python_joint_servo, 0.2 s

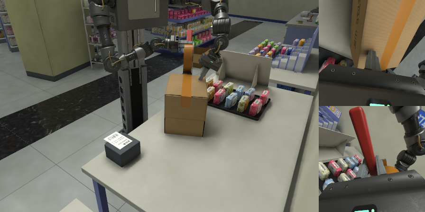R joints 20 5 -79 117 28 -31 -43, 384 180 1153, 60 80 0, 51 -39 76, 22. L joints 87 14 -111 60 -58 31 106, 596 102 1028, -19 -38 -90, -55 -72 42, 0. Torso joints 916. Base. Camera 1464 -662 1494, -75 44 -49, 50 87 0
right.servo_j([0.341, 0.094, -1.382, 2.036, 0.496, -0.542, -0.752])
right.gripper.move(0.022)
left.servo_j([1.512, 0.236, -1.941, 1.047, -1.016, 0.544, 1.852])
left.gripper.move(0.000)
torso.move(0.916)
base.move(0.000, 0.000, 0.000)

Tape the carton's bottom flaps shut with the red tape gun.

right.servo_j([0.336, 0.120, -1.385, 1.986, 0.479, -0.473, -0.723])
right.gripper.move(0.000)
left.servo_j([1.508, 0.234, -1.943, 1.045, -1.014, 0.540, 1.852])
